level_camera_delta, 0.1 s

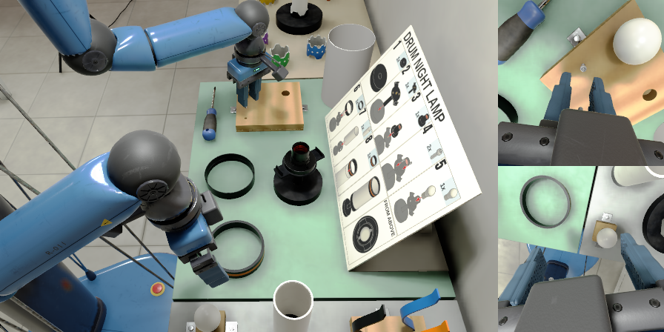R -90 551 283, 16 98 7, 37 0 -93, 94. L -34 685 764, -7 100 7, 78 2 63, 26. Base. Camera 1554, -4 78 62, 100 5 0

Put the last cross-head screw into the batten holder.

R500500500 L497503506502488499500
